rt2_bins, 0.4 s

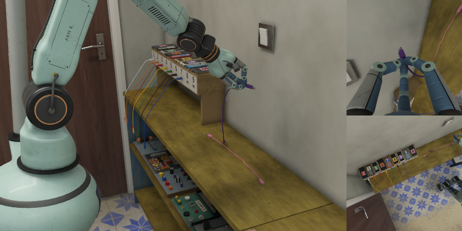R 586 2 1070, 71 0 -70, -62 47 -63, 0, tips 0 -7 146, 9 3 147, -6 2 148. Base. Camera -122 -1028 1460, 38 85 -37, 90 -42 -5

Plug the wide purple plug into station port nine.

0 131 152 178 134 126 166 255 128 128 128 128 128 128 128 128 128 128 128 128
